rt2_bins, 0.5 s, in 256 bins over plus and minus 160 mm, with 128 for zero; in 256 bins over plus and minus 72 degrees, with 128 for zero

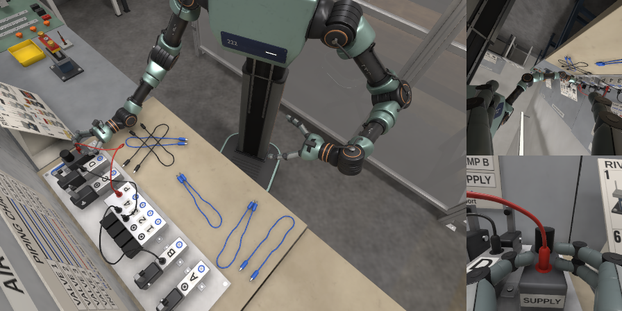R 569 -562 895, 94 -34 1, -34 -93 10, 25, tips 0 -21 130, 12 20 131, -12 20 130. L 302 187 1062, -23 -91 -35, 93 -10 -36, 126, tips 0 75 145, 12 -74 147, -12 -74 147. Base. Camera 833 212 1780, -48 -18 -86, -39 92 2

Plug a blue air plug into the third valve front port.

0 61 153 152 128 128 128 194 128 124 128 128 131 128 128 131 128 128 128 128 128 128 128 0 128 128 128 128 128 128 128 128 128 128 128 128
